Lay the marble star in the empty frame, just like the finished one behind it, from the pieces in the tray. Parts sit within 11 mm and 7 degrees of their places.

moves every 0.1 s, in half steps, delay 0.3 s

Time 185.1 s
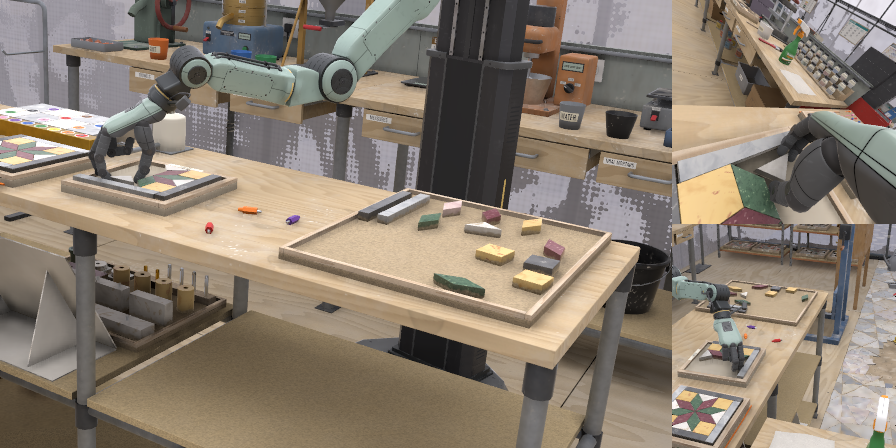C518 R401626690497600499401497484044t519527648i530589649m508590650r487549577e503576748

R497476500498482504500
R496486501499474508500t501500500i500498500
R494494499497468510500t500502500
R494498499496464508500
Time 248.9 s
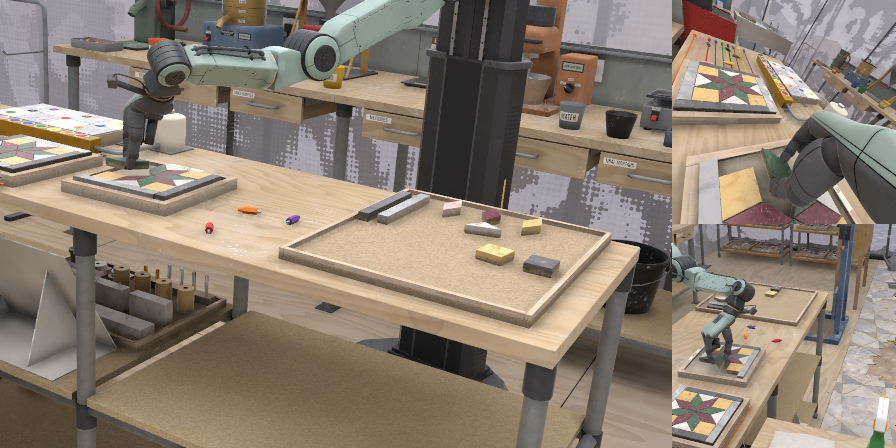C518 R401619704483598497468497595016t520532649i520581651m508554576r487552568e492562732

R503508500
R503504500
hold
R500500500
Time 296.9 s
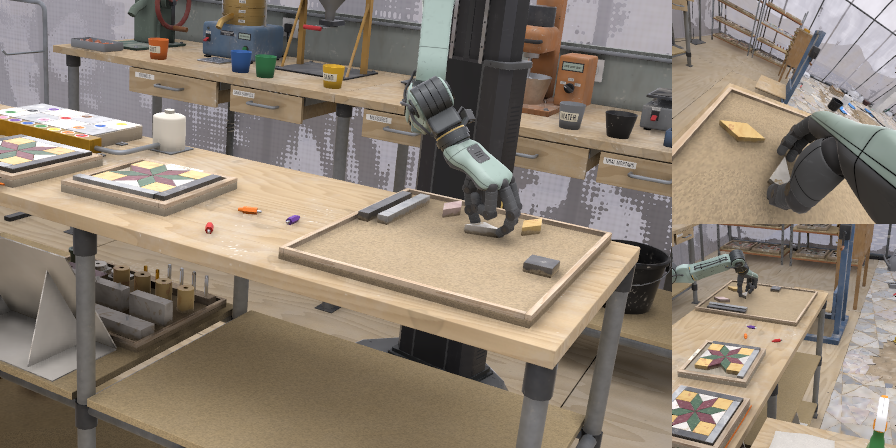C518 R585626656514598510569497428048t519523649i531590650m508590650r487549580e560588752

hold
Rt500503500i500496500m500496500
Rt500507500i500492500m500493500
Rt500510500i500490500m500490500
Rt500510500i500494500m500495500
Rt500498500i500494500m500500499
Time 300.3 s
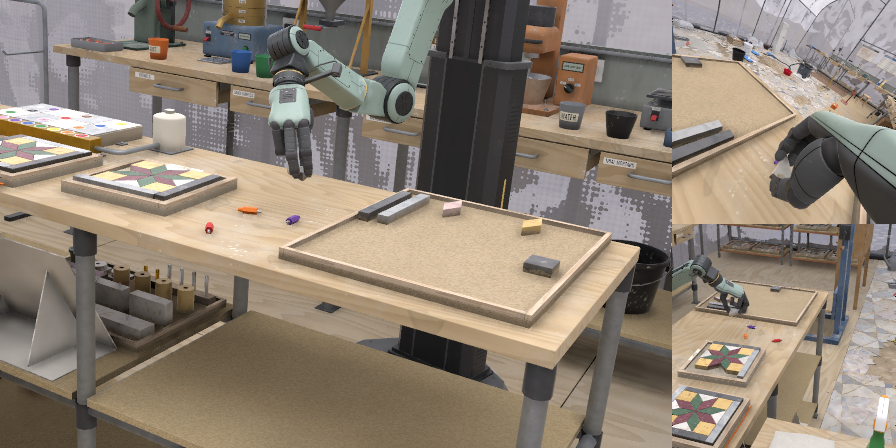C518 R493611680518598496492497400028t520533648i531577649m507582650r487552567e539589767

R377500530501534502500
R378500532501534502500
R376500533500534503500
R376502533501534504500t500517495m501488496
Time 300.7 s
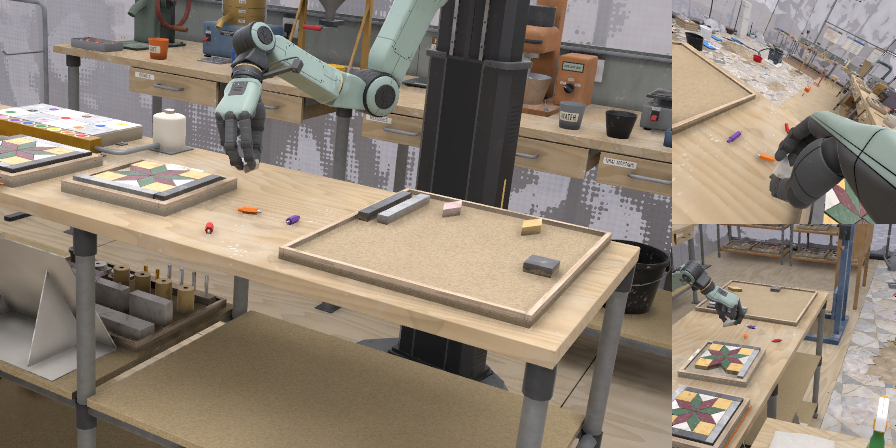C518 R463611688516598491465497406028t520533648i531577649m507582650r487552567e529586766

R378504532501532504500
R377508530500532503500
R378512532501534502500
R385514531501532502500
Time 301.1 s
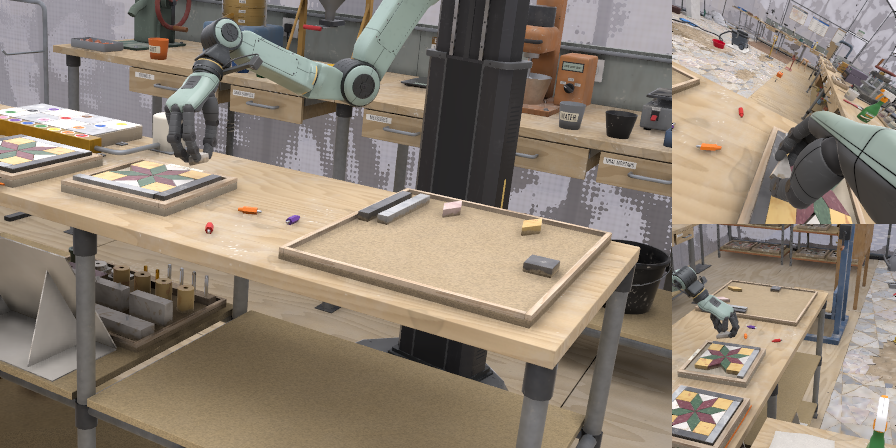C518 R439611694514598488445498417028t519533648i531577649m507582650r487552567e517581766

R397514527500528503500
R412516523501524504500
R427518517501520504500
R443516514501516504500
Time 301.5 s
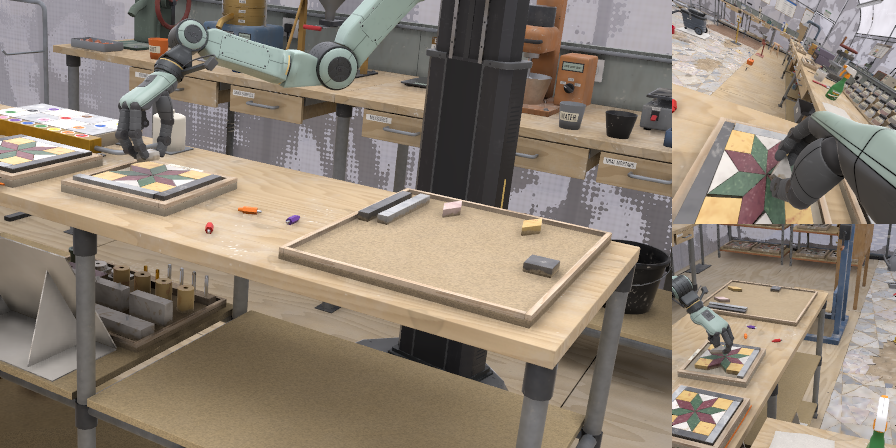C518 R410614702511598485425498434028t519533648i531577649m508582650r487552567e504572765

R459512509500512503500
R474508505501508502500
R487504503501504502500
hold
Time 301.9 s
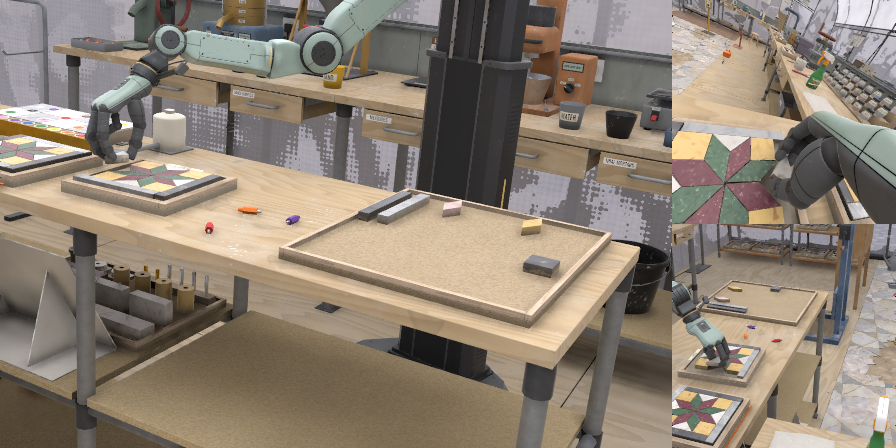C518 R395618706508598484417498445028t519533648i531577649m508582650r487552567e495564765

hold
hold
R498510497500500503500
R495522497
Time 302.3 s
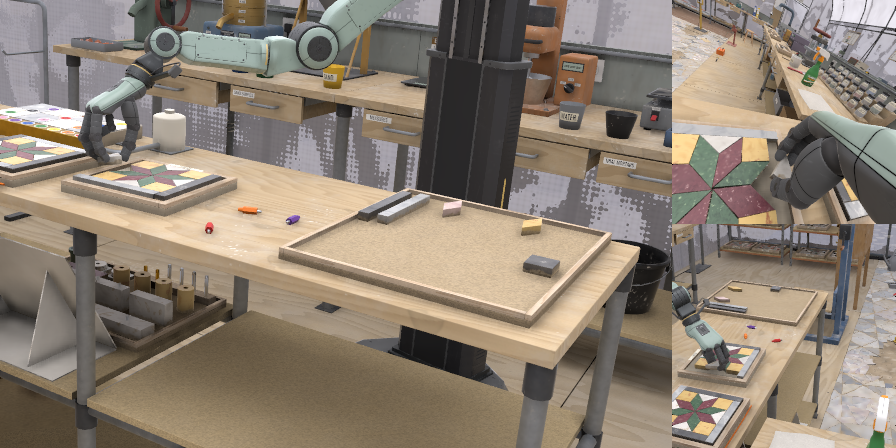C518 R392619706507598484415497447028t519533648i531577649m508582650r487552567e492561764

R499522498
R500514500
R500508500
R500504500
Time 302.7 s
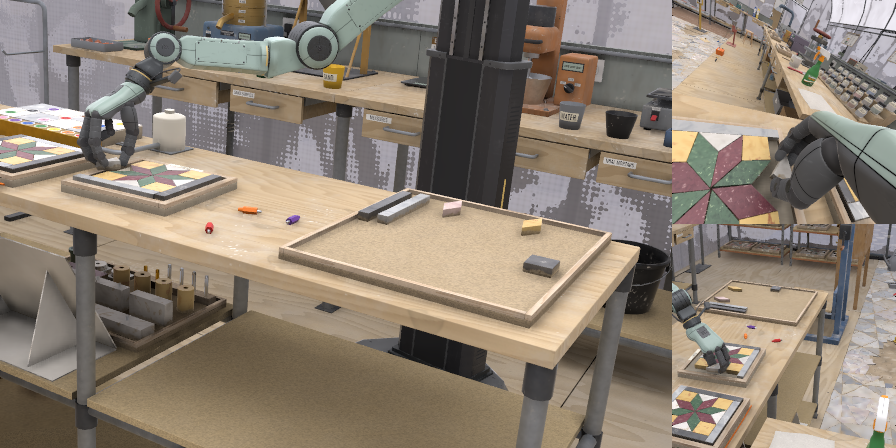C518 R392622706506599484415496447028t519533648i531577649m508582650r487552567e492561764

hold
hold
hold
Rt501509498i499497499m500493498
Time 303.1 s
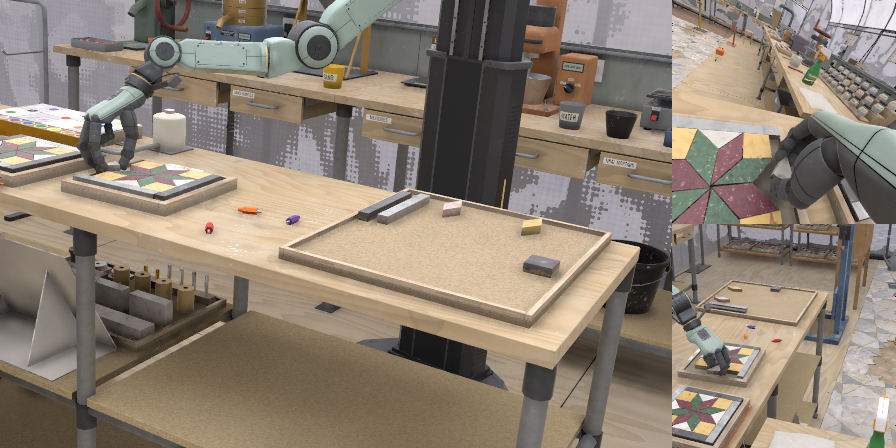C518 R391624706506599484415496447028t519533648i531577649m508582650r487552567e492561764

Rt501500500i500499500m500499500
Rt500499500i500501500m500501500
hold
Rt499500500i500502500m500502500
Rt500499500
Rt500496500i500505500m500505500
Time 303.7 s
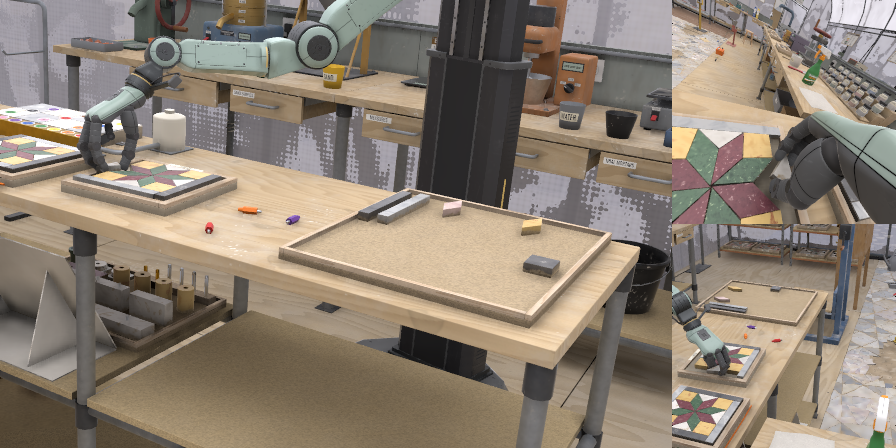C518 R392623706506599484415496447030t519531648i531577649m507582650r487552567e492561764

Rt500497500i499506500
Rm501504500
Ri499503500m501502500
hold
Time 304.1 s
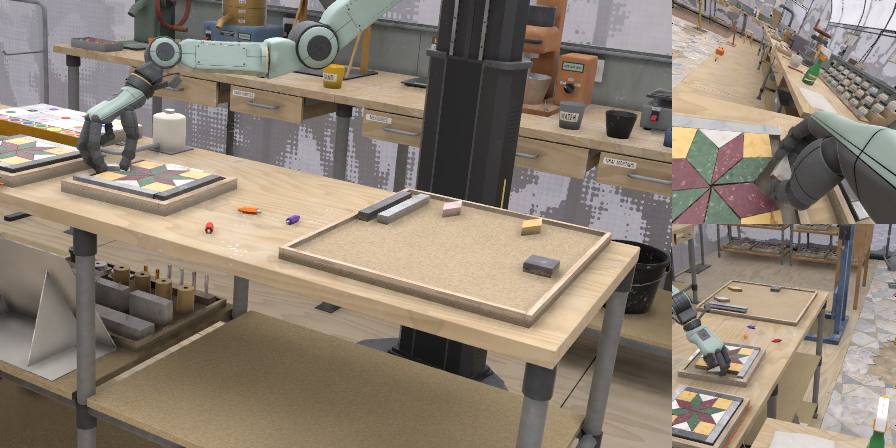C518 R392624706506599484415496447034t519529648i532579649m507585650r487552567e492561764

hold
R500492500500502500500i500499500
R500480500500504500500m501499500
R500478500500510497500
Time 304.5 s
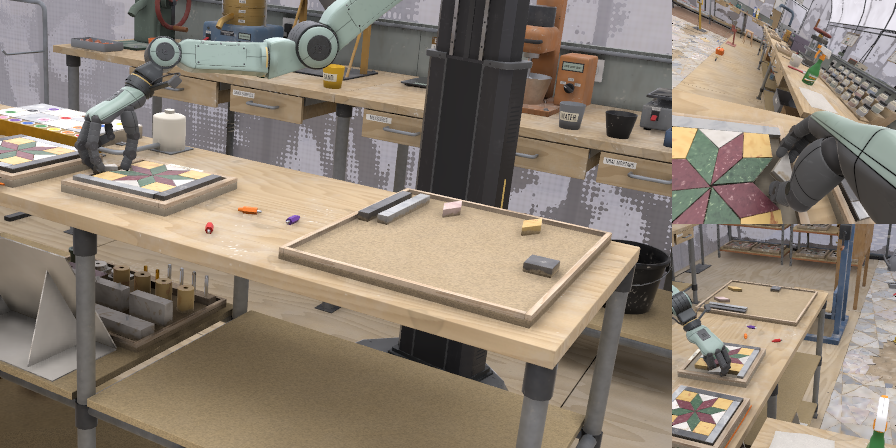C518 R392624706506599484415496447040t518527648i531584649m507589650r487552567e492561764

R500486500502522496500i499499500
R501496502503530495500m500499500
R503498500502534493500m500498500
R501498502502536493500i500499500
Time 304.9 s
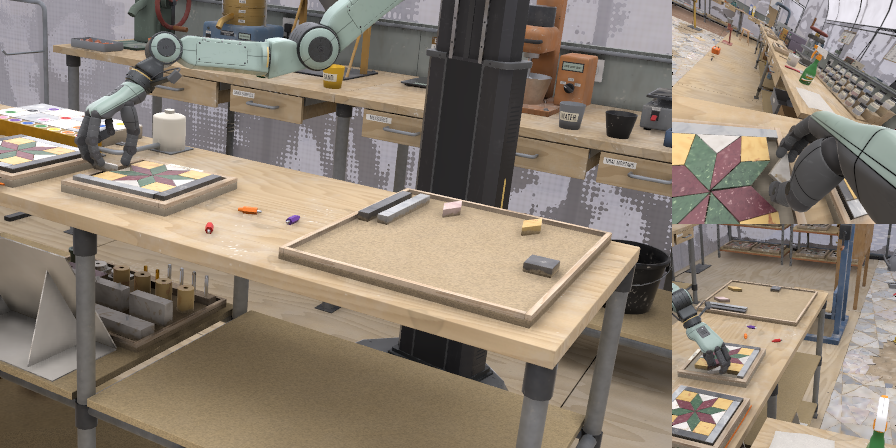C518 R391620706506598484413497451040t518527648i531584649m508589650r487552567e493562764

R501498502502536493500
R502498503502534493500
R501498502502534493500
R501498502502536493500m499498500
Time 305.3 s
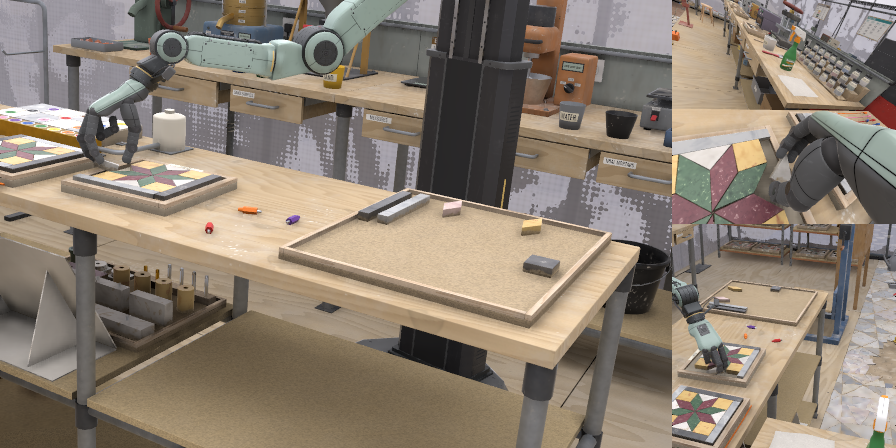C518 R392620706506598484404501471039t518527648i530582649m508588650r487552567e496563761

R502498503501536492500
R501498502499534493500
R501498502499534493500i501501501
R502498503499534493500
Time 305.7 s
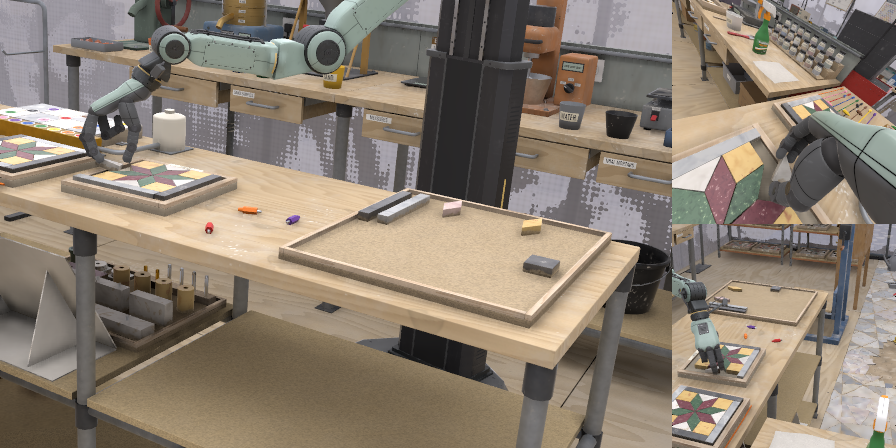C518 R392619707507598483400508501039t518527648i531582649m508588650r487552567e496562757

R502498503499532493500
R501500502499526496500m501499499
R501506502499520496500i500500499
R501512502499514496500m501500499
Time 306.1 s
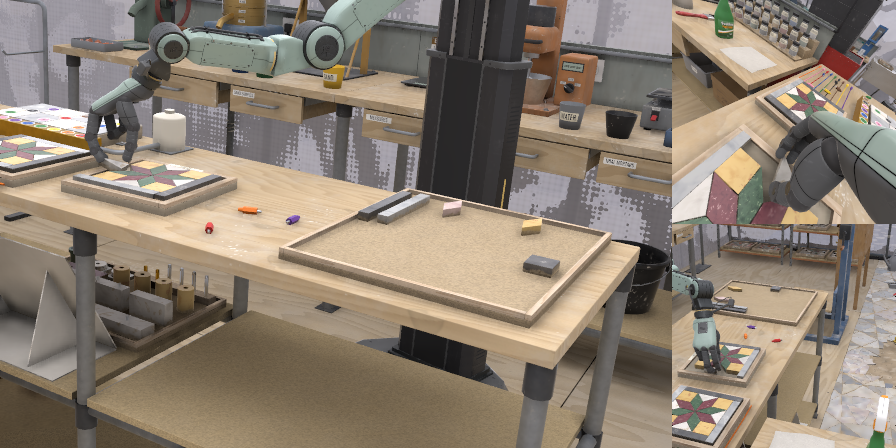C518 R392619707508598480405514528039t518527648i532582650m507587650r487552567e495559754

R500512500
R502512499i499500500
R503510500
R509508498499500498500
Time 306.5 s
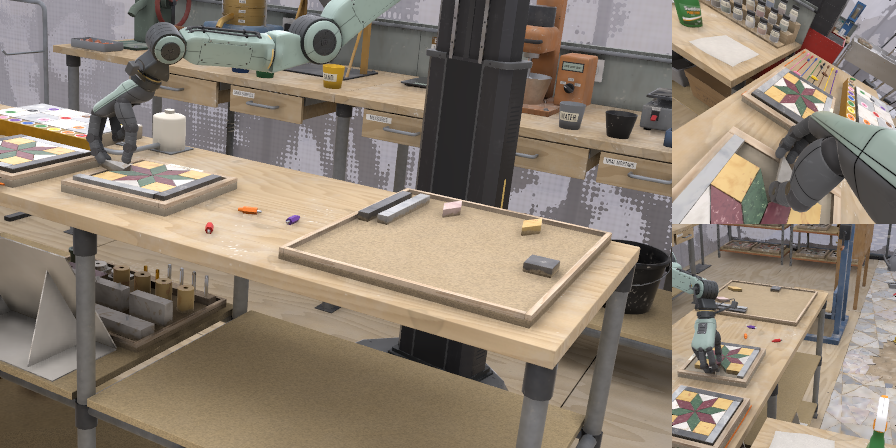C518 R393620707508597477411517543038t518527648i532582649m508587649r487552567e493556752

R523504494498500497500m500500501
R529504492497498492500
R522504496495498491500
R514502499495498491500m499497500
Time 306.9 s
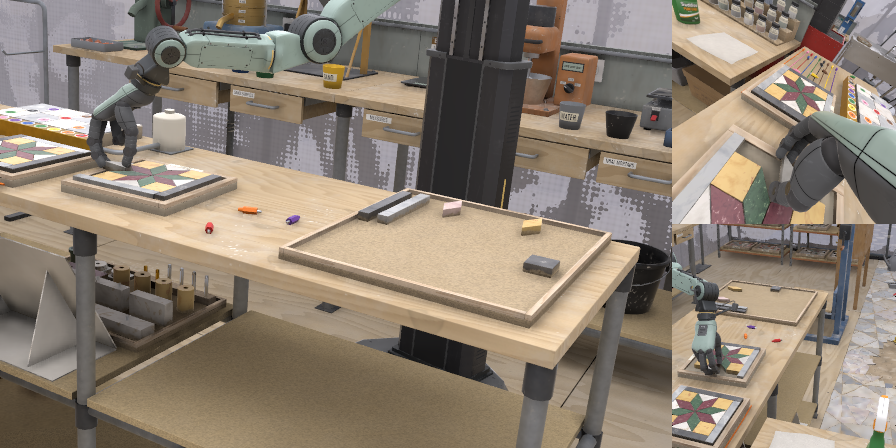C518 R393622707508597477411518543039t518527648i531582649m508588649r487552567e493556751

R514504499497500492500
R513502497m499494499
R512502499500500497500m500493499
R509498498502500499500m500492499
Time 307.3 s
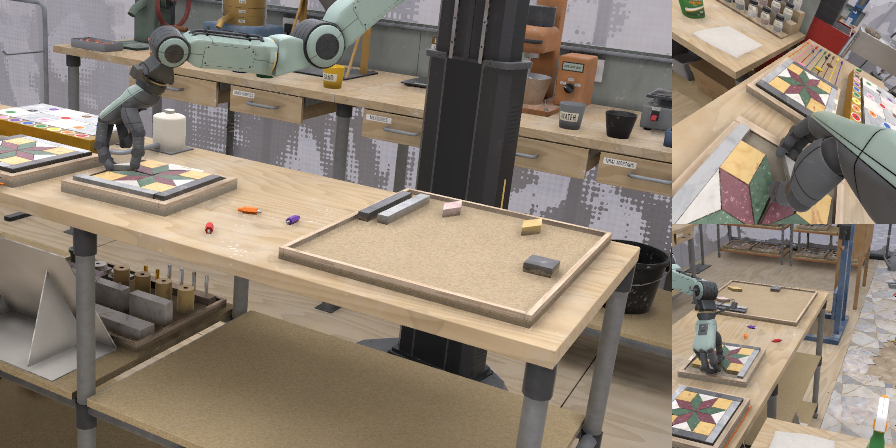C518 R397622706513596475412523541041t518527648i532584650m508592651r487552567e495558752

R504488499502500503500i499499500m500491499
R502484499504500512500m500490498
R503482498509502521500
R506480498511502524500m500494498
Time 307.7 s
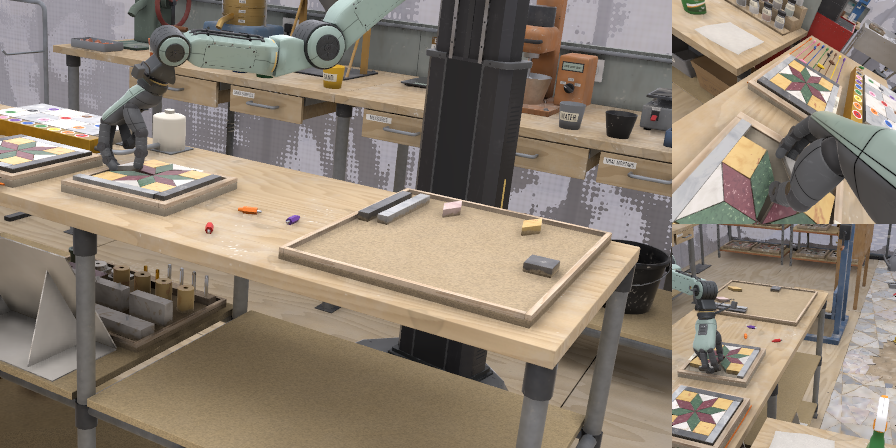C518 R399622706515596475412525541041t518527648i531582649m507592651r487552567e495559752

R508480497510500523500i501501500m500497499
R505484496510500520500
R502490499508500514500i500503500m500504501r500498504
R500494500505500509500t501499500i500503500r500497507
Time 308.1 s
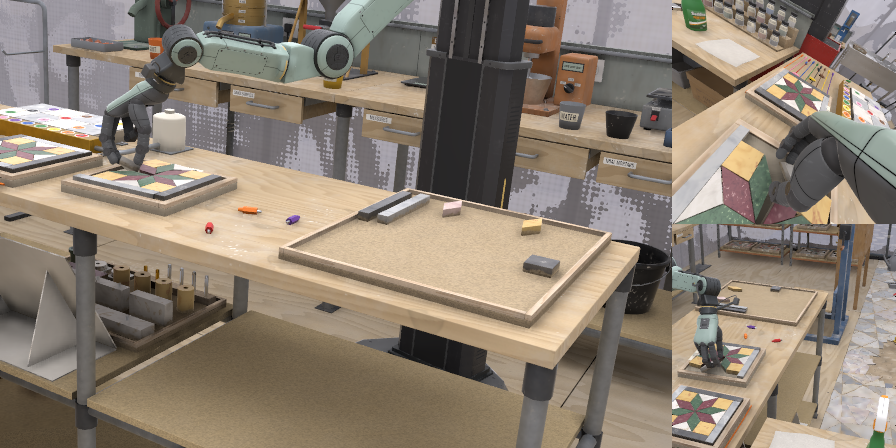C518 R399619706504598479410513542037t518527648i530582649m507584649r487552567e501565752

R500496500502500506500i500503500m501504501r500497508
Rr500499507
Rr500500505
Rr500500504
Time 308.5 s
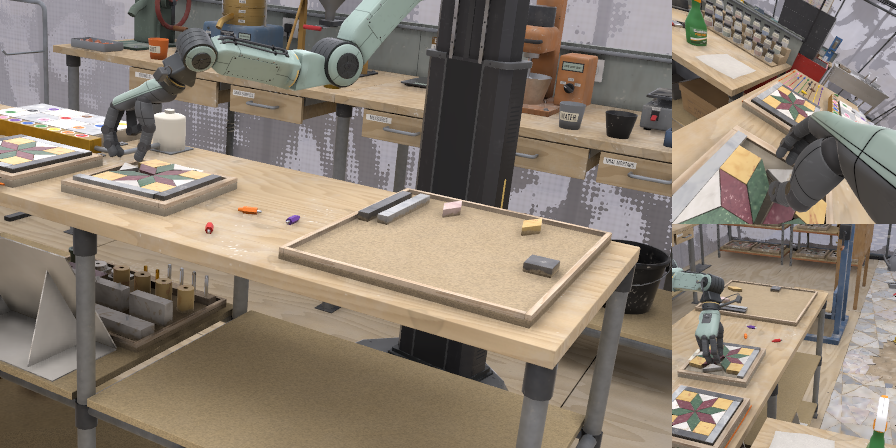C518 R400616706491599486410498542038t519527648i531584649m507585649r487550571e506568752

Rt500499501i500501501
hold
Rt500498501i499502501
Rt500491502i497511502m499491496
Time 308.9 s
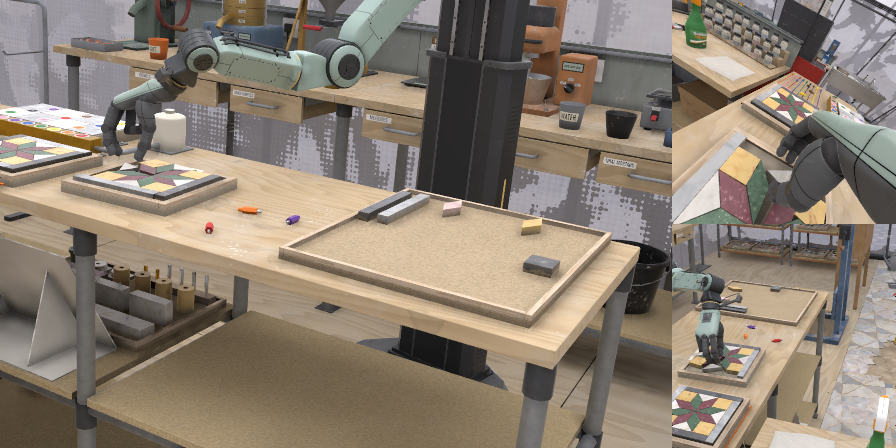C518 R400616706490598486410497542041t519527648i531586649m508586650r487548579e507568752

Rt500478502i495522502m498471473
Rt501470499i493528499m499469455
Rt501472497i494523497m502481454
Ri493516496m501494472
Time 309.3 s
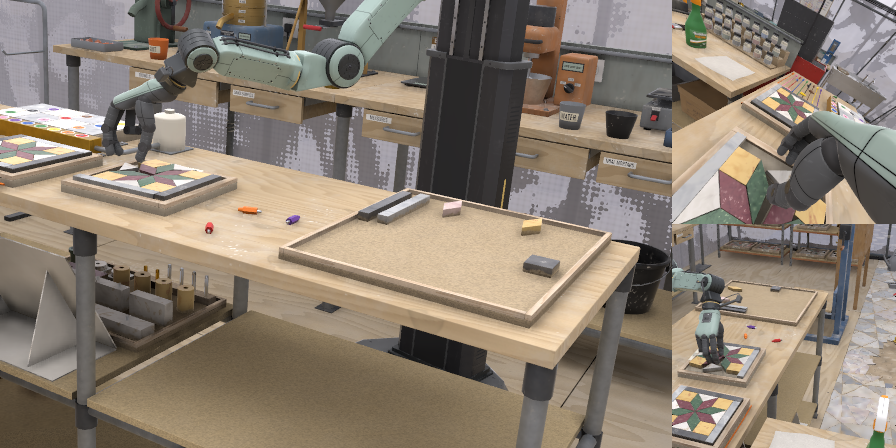C518 R400616706490598486410497542049t519520650i529594652m507580647r487548580e507568752

Rt500492498i496508498m500497488
Rm500499493
Rm500500495
hold
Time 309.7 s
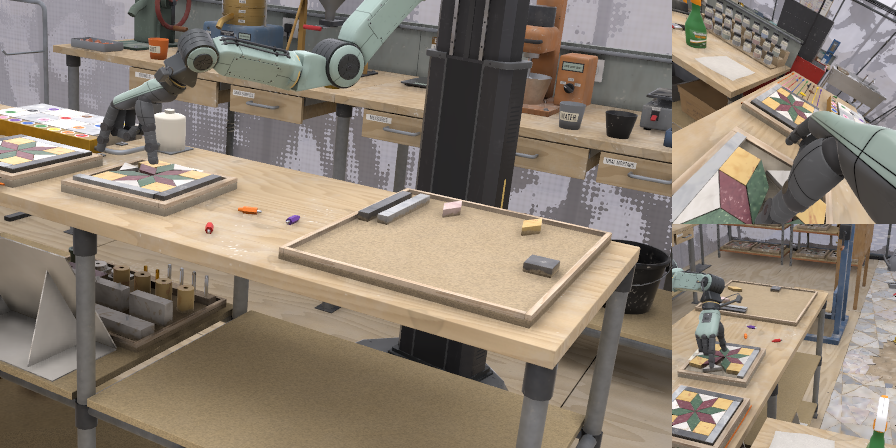C518 R400616706490598486410497542079t520489648i522621650m508553597r487548580e507568752

hold
hold
R502500506501492502500t500506501i500498501
R504500515504482502500t500510501i500494501
R507500522507472502500t500512501i500491501
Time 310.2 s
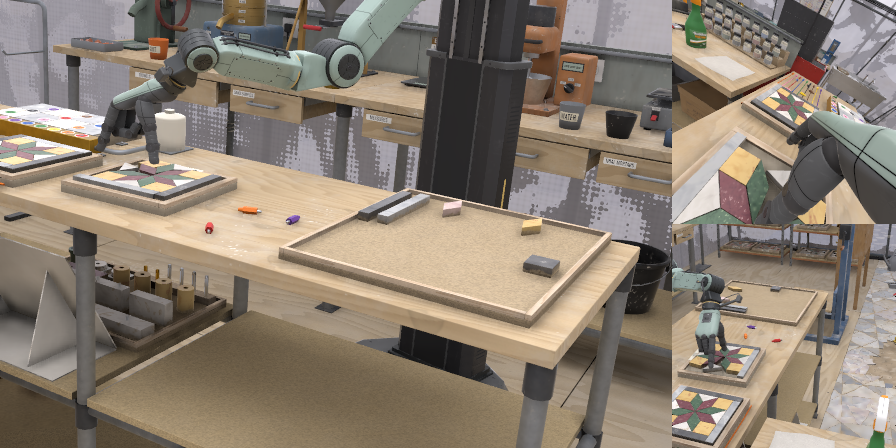C518 R400616706490598486410497542082t520487648i520624649m508552590r487548580e507568752

R508498527508464504500t500511500i500490500
R510500533506458505500t499510500i499491500
R511500534508456507500t499511500i499491500
R513502536508456507500t500511500i500490500
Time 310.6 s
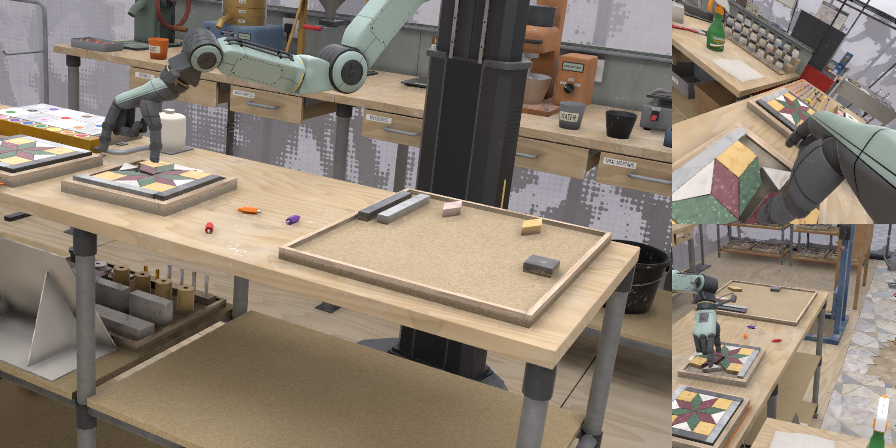C518 R401616709490599488404494527066t520499649i520615650m507552590r487548580e509572755

R513502536506454508500t500511500i500489500
R511500534506454508500t500510500i500489500
R511500534506458508500t500509500i500489500
R510500533503462508500t500498500i500499500
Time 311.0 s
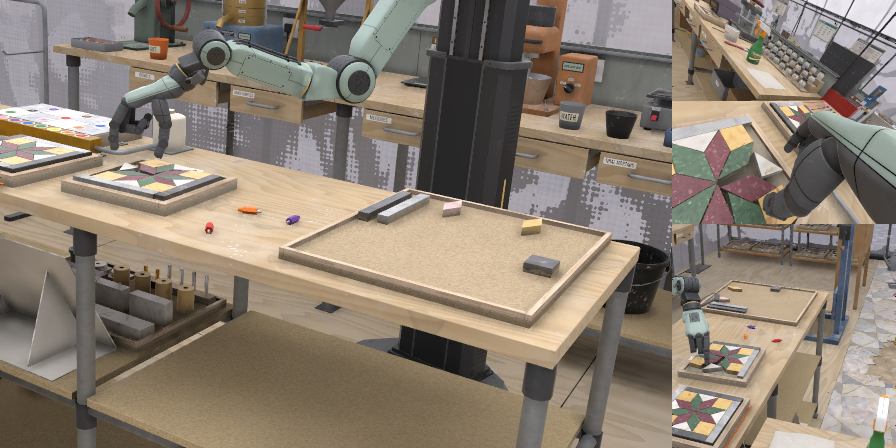C518 R403616717489599491401488493046t519512649i519602650m507552590r487548580e515579765

R508500529502464506500t501504499i501494499m500500498r500500499
R507502525502470506500t500499500i500498500m501500500r500501500
R506502521501476504500t500504500i500495500r500500501
R505500513501482502500i500498500m500500501r500500501
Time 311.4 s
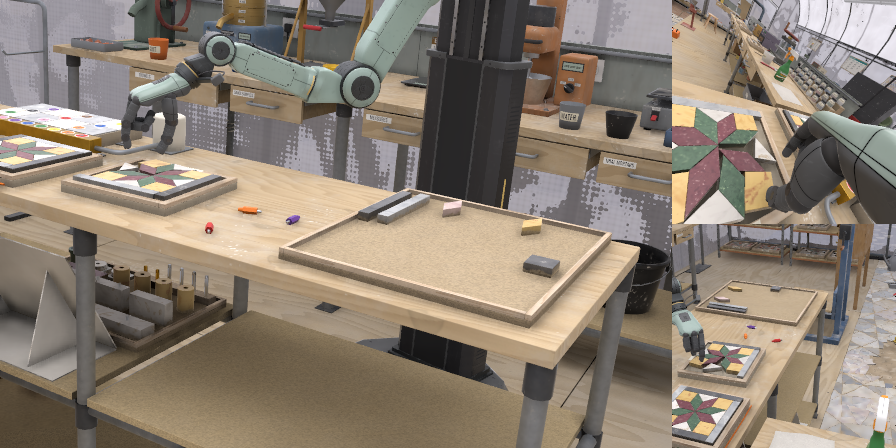C518 R406616724485599491409483462035t519519649i519594650m508552590r487548580e519583773

R505500509501488502500t501511499i501490499m500500498r500500498
R502500506501494502500t500502500i500499500m499500500r500500499
R501502504500496500500t500504500i500496500
Rt499497500i499504500r500500501
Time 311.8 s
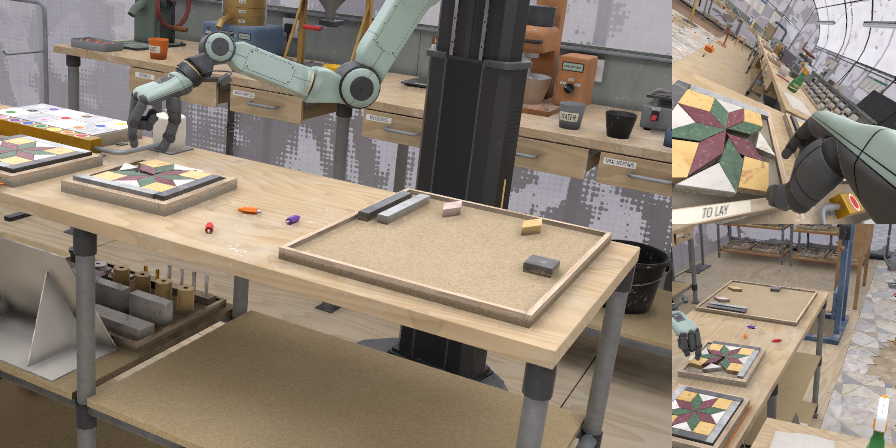C518 R407616728484598489418481447029t520522649i520588650m508552590r487548580e519584777

R500500500500500500500
Ri499503500
hold
R502504499
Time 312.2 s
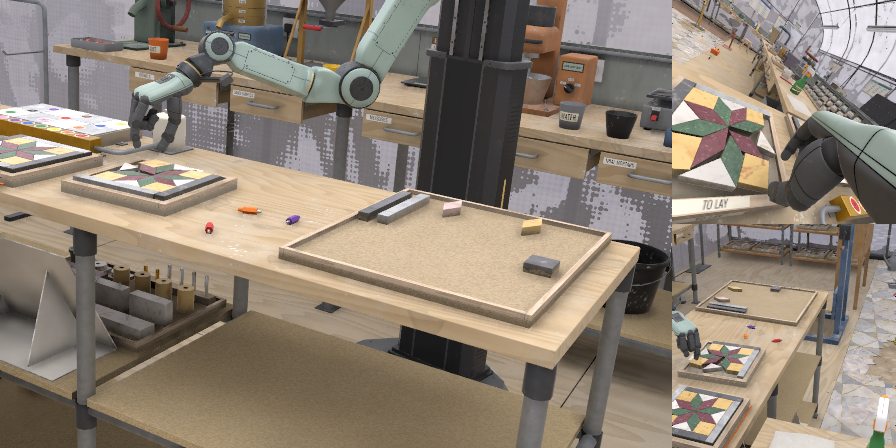C518 R407616729484598489419481444024t520526648i520586650m507552589r487548579e519584777

R499520498
R498536497
R490530487497500502500
R484514480497500505500
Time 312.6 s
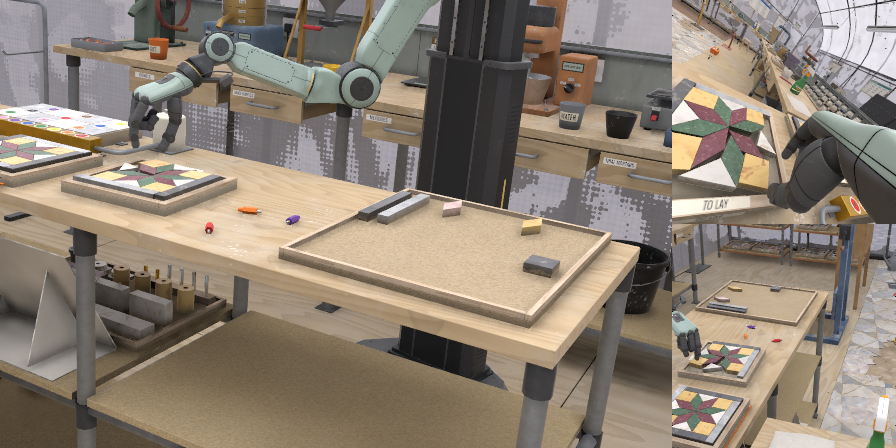C518 R407617729484598489419480445027t519524648i520588650m507552589r487549579e519584777

R486504483496502508500
R494506489495502509500
R495506491495500506500
R493508491t503503501
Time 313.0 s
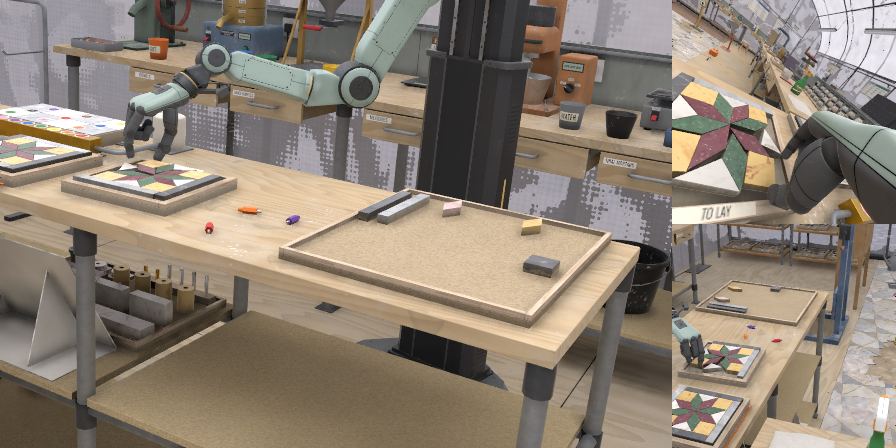C518 R404622726481597488420478445028t518523648i520588650m507552589r487549579e519583777

R493508491497500502500
R497506492t504504501
R500502497t504505500
R502488499
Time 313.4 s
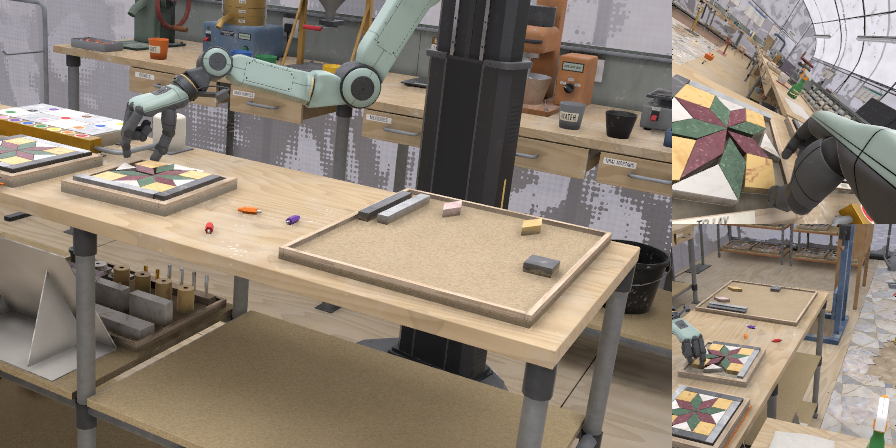C518 R403622724478596485420474446030t517521648i520588650m507552589r487549579e519584777

R503478500
R501474502
R500480500t499499500
R500484500t498498500
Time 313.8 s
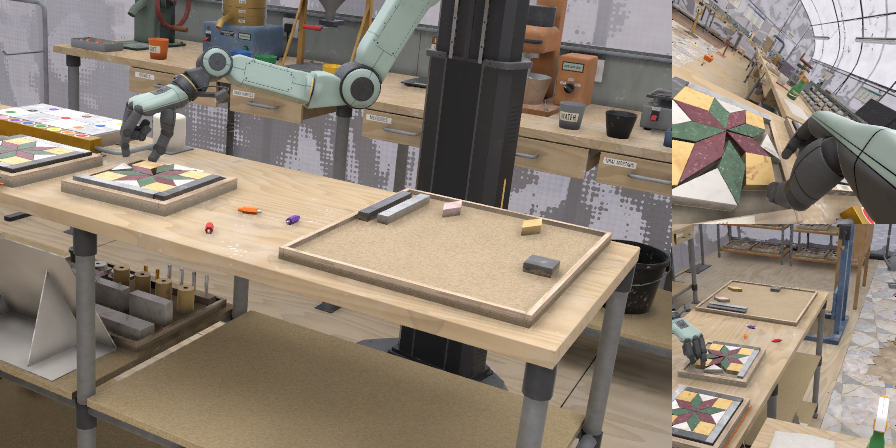C518 R403621724477596484420472446026t521526649i520588650m507552589r487549579e519584777

R500490500
R500496500
R500498500
hold
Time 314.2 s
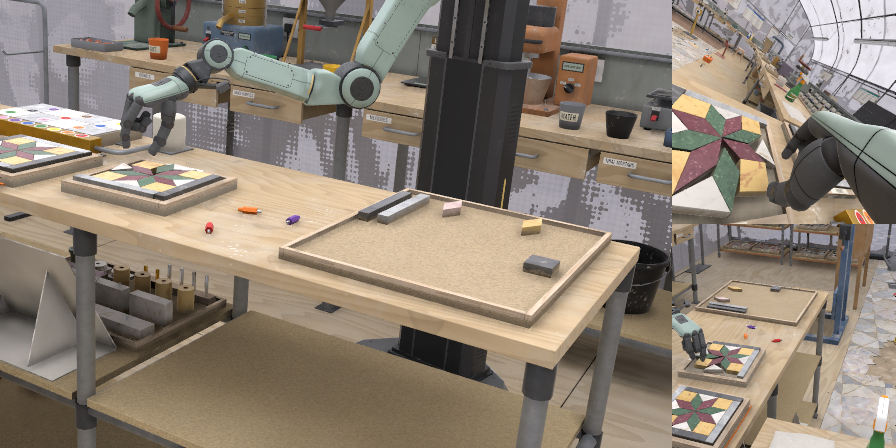C518 R403616724477596484420472446026t520525649i520588650m507552589r487549579e519584776

hold
R512500499502496499500
R528502496503492498500
R540502496503490495500
R545502496505488494500
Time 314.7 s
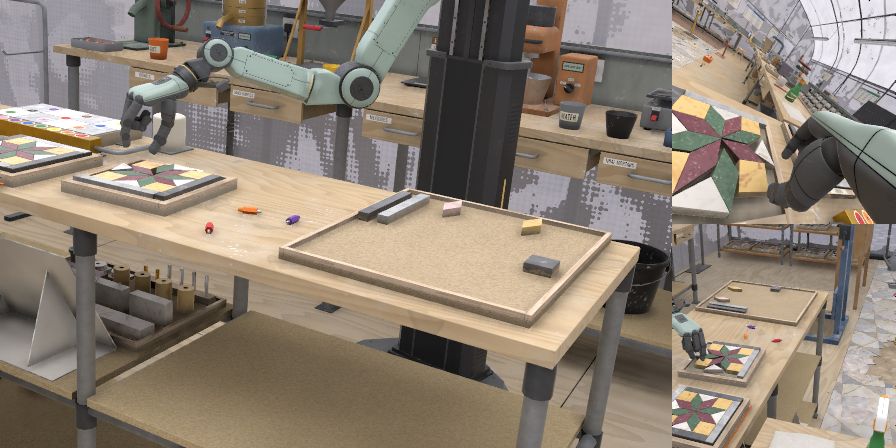C518 R403616724477596484420472446027t520525649i520588650m507552589r487549579e519584776

R540502496505488494500
R535504496503488495500
R525502496502492496500
R516500498502496496500
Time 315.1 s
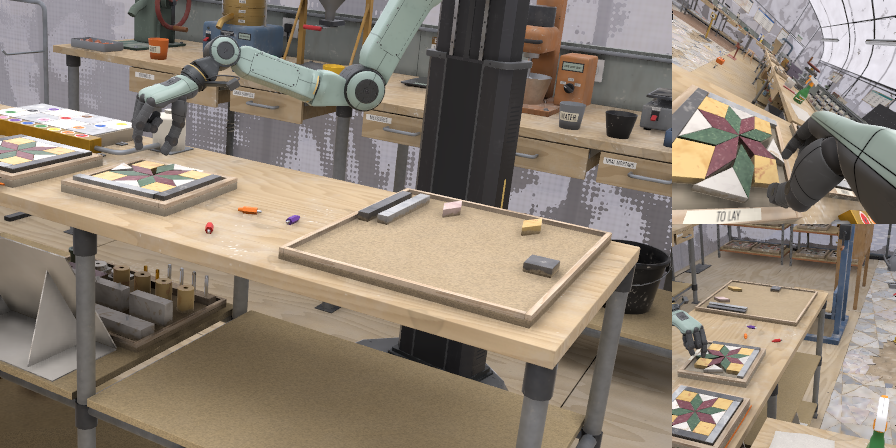C518 R411616723481597486424476440027t520525649i520588650m507552589r487549579e523585777

R510500500
R506504501502498499500
R502520499
R496534498
